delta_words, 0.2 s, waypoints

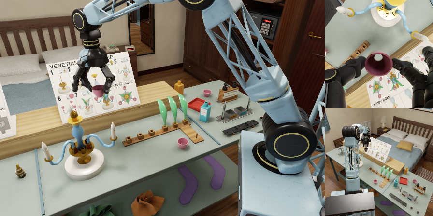R -268 466 888, 1 100 -3, -96 2 29, 47, tips 0 -37 176, 30 95 177, 0 34 178, -30 94 176. Base. Camera 1651, 1 54 84, 100 -1 0

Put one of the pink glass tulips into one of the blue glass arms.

R left 65 up 2 near 12 tipaway 0 close 14t500514496i500500499m500479494r500500500 B500500500
